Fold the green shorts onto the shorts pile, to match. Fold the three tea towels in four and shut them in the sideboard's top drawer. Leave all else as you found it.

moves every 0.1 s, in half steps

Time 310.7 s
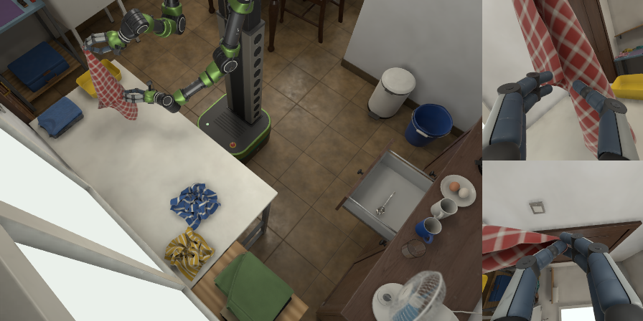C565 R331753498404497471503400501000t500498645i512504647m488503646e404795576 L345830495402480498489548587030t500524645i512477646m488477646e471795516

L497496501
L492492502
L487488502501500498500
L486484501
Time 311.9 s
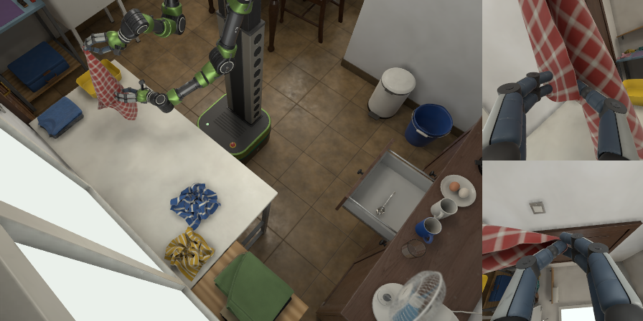C565 R331753498404497471503400501000t500498645i512504647m488503646e404795576 L338823490402481498489547587030t500524645i512477646m488477646e467794514

hold
hold
L502498501
hold
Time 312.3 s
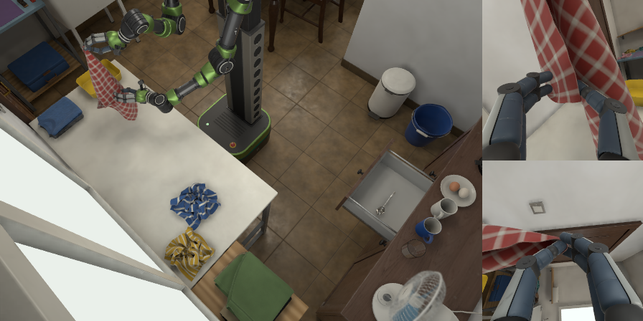C565 R331753498404497471503400501000t500498645i512504647m488503646e404795576 L338822490402481498489548587030t500524645i512477646m488477646e466794513

hold
hold
hold
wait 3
L501500505t500499500
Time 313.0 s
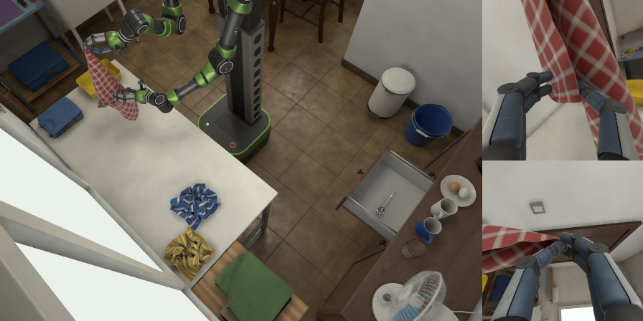C565 R331753498404497471503400501000t500498645i512504647m488503646e404795576 L338822490402481498489548587030t500524645i512477646m488477646e466794513

L500502507t500495498i500504499m500504499
L501504510t500497500i500503500m500503500
L500504512t500496500i500504500m500504500
L500504512t500498501i500503501m500503501
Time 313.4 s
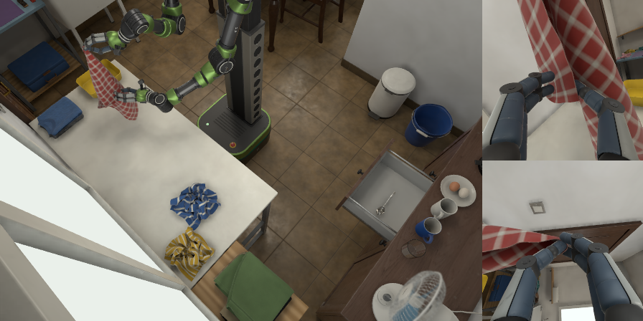C565 R331753498404497471503400501000t500498645i512504647m488503646e404795576 L337823491402481498489548587022t500520645i512480646m488481646e466794514

L500504512t500497501i500504501m500504501
Lt500496500i500504500m500504500
Lt500495500i500506500m500506500
Lt500495500i500506500m500506500
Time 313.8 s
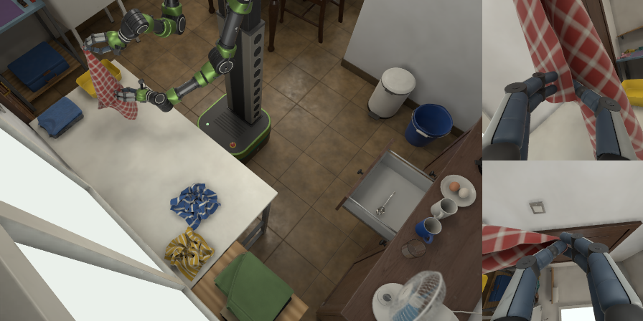C565 R331753498404497471503400501000t500498645i512504647m488503646e404795576 L337823492402481498489548587013t500515645i512485647m488486647e466794514

Lt500495500i500505500m500505500
Lt500495500i500506500m500506500
Lt500495500i500506500m500506500
Lt500495500i500506500m500506500
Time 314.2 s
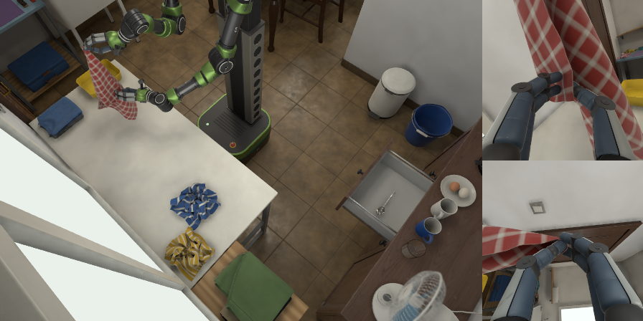C565 R331753498404497471503400501000t500498645i512504647m488503646e404795576 L337823492402481498489548587000t500510645i512492647m488492647e466794514

Lt500495500i500506500m500506500
Lt500495500i500506499m500506499
Lt500495500i500506499m500506499
Lt500494499
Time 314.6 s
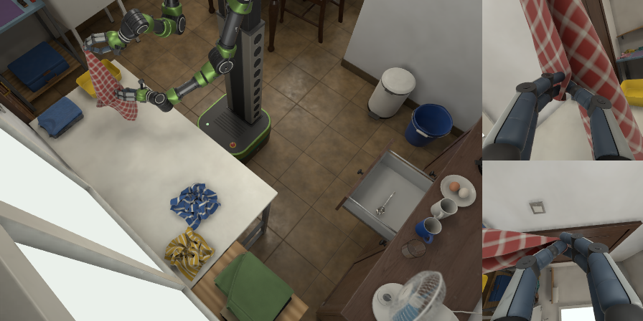C565 R331753498404497471503400501000t500498645i512504647m488503646e404795576 L337823492402481498489548587000t500507647i512495648m488495648e466794514

Lt500488494i500510495m500510495
Lt500478488i500518491m500518491
Lt500472482i500523487m500524487
hold
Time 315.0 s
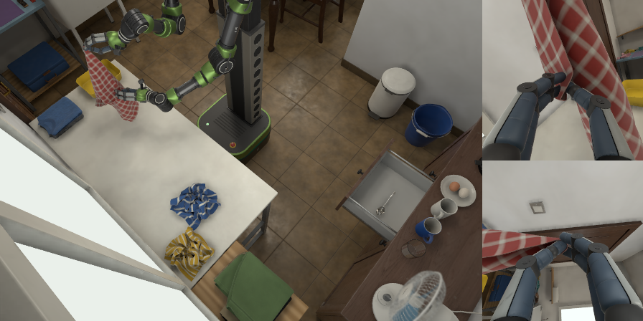C565 R331753498404497471503400501000t500498645i512504647m488503646e404795576 L337823492402481498489548587000t500505646i512497647m488497647e466794514

hold
hold
hold
hold
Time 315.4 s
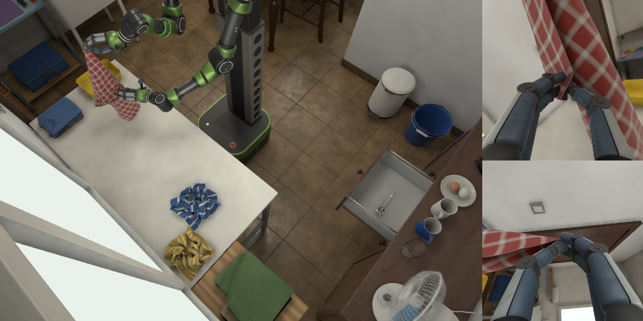C565 R331753498404497471503400501000t500498645i512504647m488503646e404795576 L337823492402481498489548587000t500505646i512497647m488497647e466794514

hold
hold
R503498502499498502500 L512496495497498501500
R507498504499496502500 L522494490494498499500
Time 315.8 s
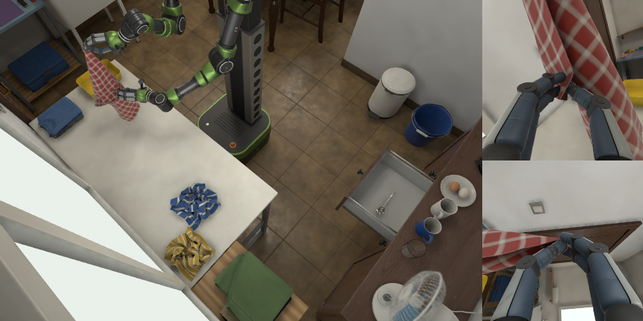C565 R331753498405497470503400501000t500498645i512504647m488503646e404795576 L338823492402481497489548587000t500505646i512497647m488497647e467794514

R510498506500492500500 L537490480489496496500
R514498508500490500500 L548484472484496496500
R513500510500486500500 L559480465481494494500
R515502511500484500500 L567476460478492494500
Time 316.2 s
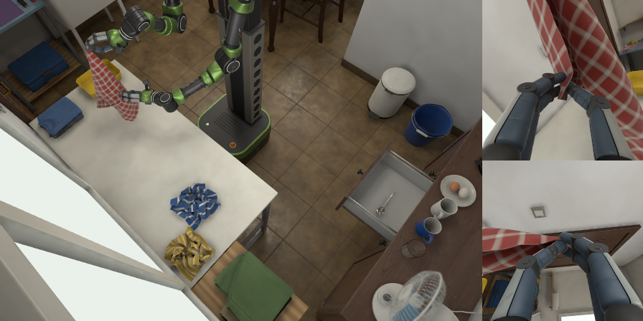C565 R333753499407497464503400501000t500498645i512504647m488503646e405795579 L346821487401484497488556582000t500505646i512497647m488497647e474796516

R515504511500482500500 L570474459478492494500
R517504510500482500500 L570472459478492494500
R517504510500482500500 L568470458476492493500
R517504510501482498500 L567468460476492493500
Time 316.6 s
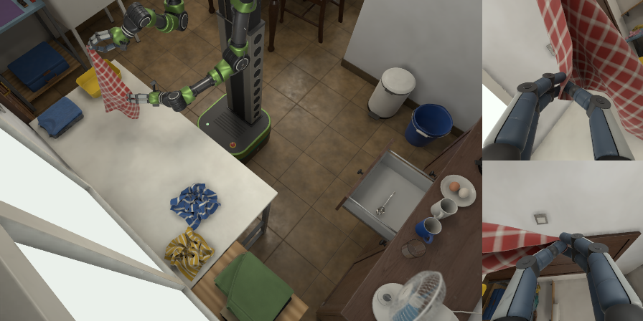C565 R335754500411497455503400501000t500498645i512504647m488503647e406797584 L357817480401488494487567573000t500505646i512497647m488497647e483798520

R516506512501482498500 L567466460476492493500
R516508512500482500500 L568464463476492493500
R516510512500482500500 L568462463474490492500
R516512512500480500500 L568460463474490492500
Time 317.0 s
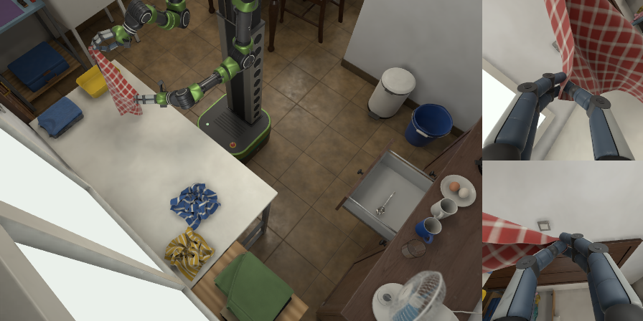C565 R338756501416498445502400501000t500498645i512504647m488503647e408798590 L369811473401491491487577562000t500505645i512497647m488497647e490799524

R516512512500480500500 L567458464474490492500
R519514511500480500500 L566456466474490492500
R519514511500480500500 L562452469474490492500
R519516511501480498500 L562448469473490491500
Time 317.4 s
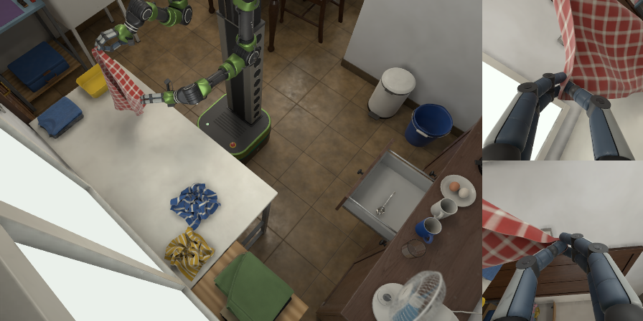C565 R341758503423498436502400501000t500498645i512504647m488503647e410799597 L379804467401494486488586550000t500505645i512497647m488497647e495799529

R518520513501478498500 L561444470473490491500
R518522513500478500500 L562442473471490490500
R518524513500478500500 L557438477470490492500
R520526514500478500500 L553438480470490492500
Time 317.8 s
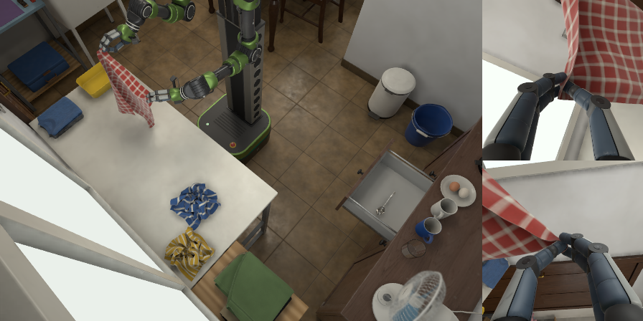C565 R344762504432499427501400501000t500498645i512503647m488503647e413799604 L389794462402497482491594534000t500505645i512498647m488497647e497799532

R521526512500478500500 L548436484471490490500t500475484
R520528514500478500500 L544436488471490490500
R521530512500478500500 L541438493471490490500
R518532513501478498500 L537438496470490492500
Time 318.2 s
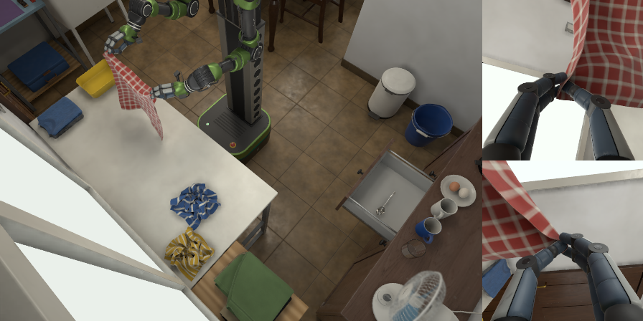C565 R347767506442499419501400501000t500498645i512503647m488503647e418798611 L396784460403500477495598517000t500505645i512498646m488497647e499798535

R519532511501478498500 L533440498472490493500
R517530510500480500500 L528444500474492492500
R514524508500484500500 L521454503479492493500
R509518508500488500500 L514464504484494496500
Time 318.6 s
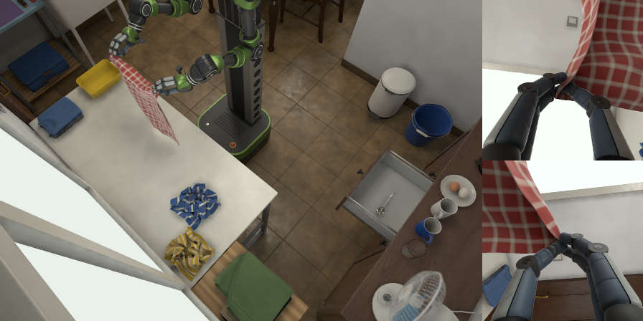C565 R350772507451500413500400500000t500498645i512503647m488504647e422797615 L401775460404500472500600503000t500504645i512498647m488497647e499798536

R506510506 L510478503
R504506505
hold
hold
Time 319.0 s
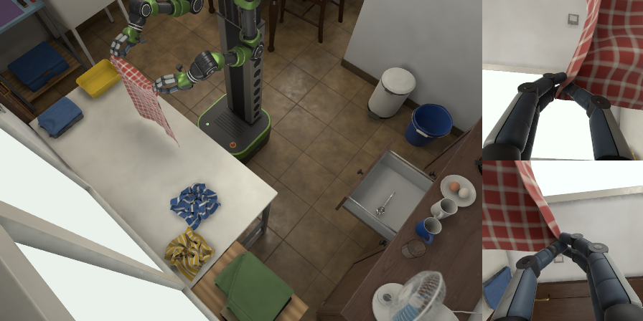C565 R351773507452500412500400500000t500498645i512503647m488504647e423797616 L402773460404500471500600501000t500504645i512498647m488497647e500798536

hold
hold
hold
hold
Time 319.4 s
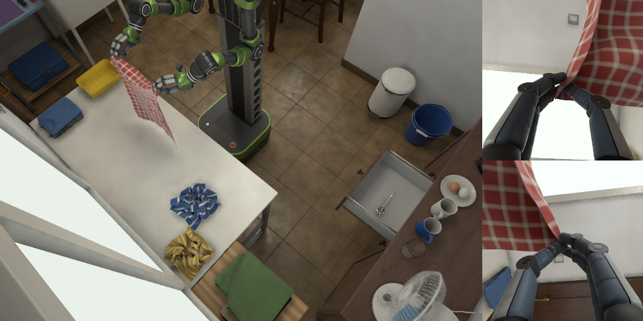C565 R351773507452500412500400500000t500498645i512503647m488504647e423797616 L402773460404500471500600501000t500504645i512498647m488497647e500798536

L500500504498500499500
hold
hold
hold
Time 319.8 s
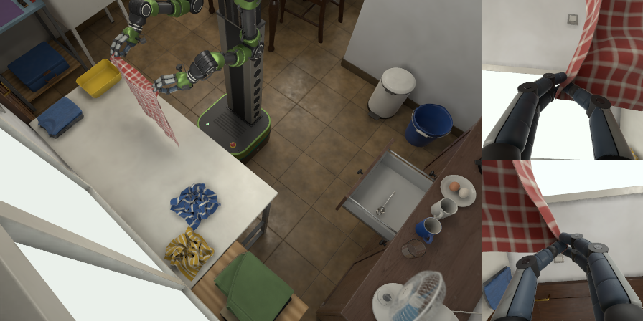C565 R351773507452500412500400500000t500498645i512503647m488504647e423797616 L401774460404500471500600500000t500504645i512498647m488497647e500798536

hold
hold
hold
hold
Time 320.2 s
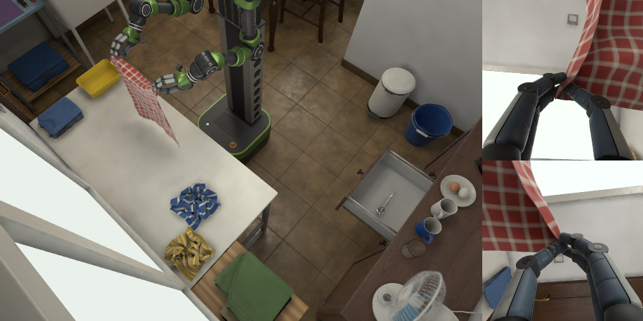C565 R351773507452500412500400500000t500498645i512503647m488504647e423797616 L401774460404500471500600500000t500504645i512498647m488497647e500798536

hold
hold
hold
hold
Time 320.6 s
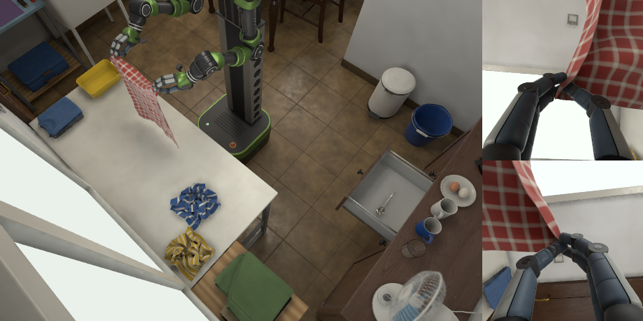C565 R351773507452500412500400500000t500498645i512503647m488504647e423797616 L401774460404500471500600500000t500504645i512498647m488497647e500798536

hold
hold
hold
hold
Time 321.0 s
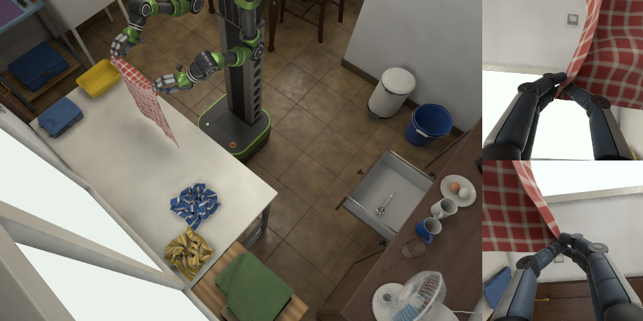C565 R351773507452500412500400500000t500498645i512503647m488504647e423797616 L401774460404500471500600500000t500504645i512498647m488497647e500798536

hold
hold
hold
hold
